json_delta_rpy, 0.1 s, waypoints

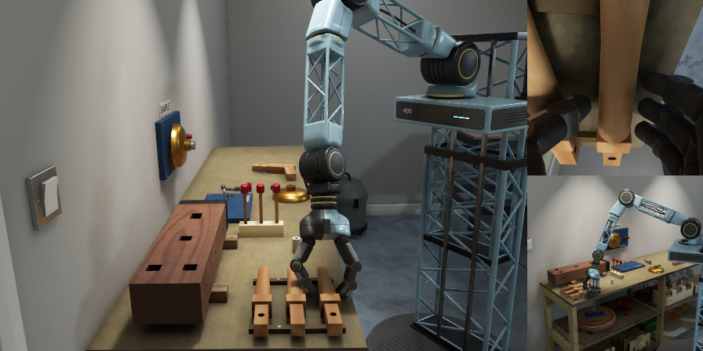R 745 273 896, 19 32 -93, -86 51 0, 48, tips 0 -37 175, 30 34 178, 0 34 178, -30 34 178. Camera 1332 1042 1411, -47 -84 -25, -87 50 -2

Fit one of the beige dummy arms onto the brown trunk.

{"arm": {"position": {"x": 0.1, "y": 0.0, "z": 0.2}, "grip": 0.18, "thumb": {"thumb_x": 0.0, "thumb_y": 12.1, "thumb_z": 0.0}, "index": {"index_x": 0.0, "index_y": -11.8, "index_z": 0.0}, "middle": {"middle_x": 0.0, "middle_y": -11.8, "middle_z": 0.0}, "ring": {"ring_x": 0.0, "ring_y": -11.8, "ring_z": 0.0}}}
